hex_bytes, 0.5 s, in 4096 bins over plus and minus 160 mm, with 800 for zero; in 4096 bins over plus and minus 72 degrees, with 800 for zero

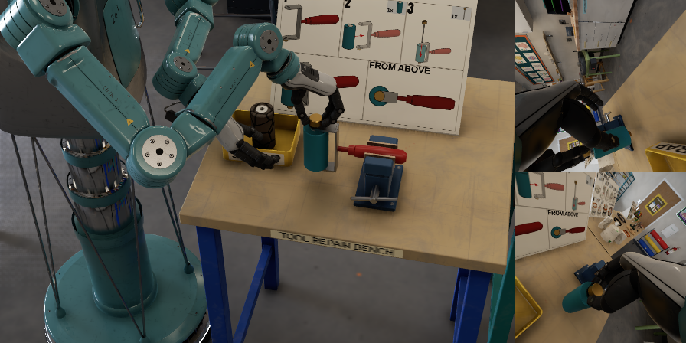R 63 1077 1270, 0 100 0, 100 0 1, 22, tips 15 27 124, 24 65 125, 6 64 125. L -42 1125 1241, 73 65 21, -28 0 96, 66, tips 15 -6 124, 21 -87 126, 4 -88 126. Base. Camera 1245, -3 69 72, 100 5 0

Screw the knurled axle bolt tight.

7FE7FA7E88047F917EA7D8037C680380183980080084D8008008008008008008004EE800800800800800800800800800800800800
